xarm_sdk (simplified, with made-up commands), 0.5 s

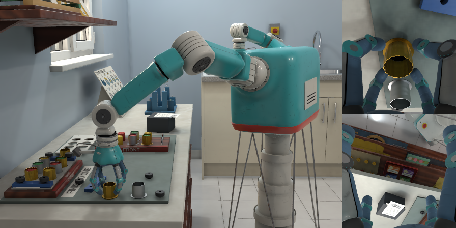R 280 -265 257, 0 0 -100, 0 100 0, 126, tips 0 -73 123, 72 0 123, 0 72 123, -72 0 123. L 254 730 35, 0 -1 -100, 96 -27 0, 50, tips 0 32 123, 32 0 123, 0 -32 123, -32 0 123. Base. Camera -459 1517 457, 53 -83 -20, -85 -53 -2
right.set_servo_cartesian([280.4, -265.2, 257.1, 180.0, -0.1, -180.0])
right.set_gripper_position(850)
right.move_thumb(0.0, -72.5, 123.2)
right.move_index(72.4, 0.0, 123.3)
right.move_middle(0.0, 72.4, 123.3)
right.move_ring(-72.4, 0.0, 123.3)
left.set_servo_cartesian([254.0, 730.1, 35.4, 179.8, 0.3, 74.2])
left.set_gripper_position(336)
left.move_thumb(0.0, 31.7, 122.8)
left.move_index(32.0, 0.0, 123.0)
left.move_middle(0.0, -31.6, 122.5)
left.move_ring(-31.5, 0.0, 122.6)
base.move(0.0, 0.0, 0.0)

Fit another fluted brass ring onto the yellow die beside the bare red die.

right.set_servo_cartesian([280.4, -265.3, 257.1, 180.0, 0.0, -180.0])
left.set_servo_cartesian([253.2, 730.3, 35.7, 179.8, 0.2, 74.2])
left.set_gripper_position(253)
left.move_thumb(0.0, 26.7, 122.8)
left.move_index(25.2, 0.0, 122.0)
left.move_middle(0.0, -25.5, 122.0)
left.move_ring(-25.4, 0.0, 122.1)
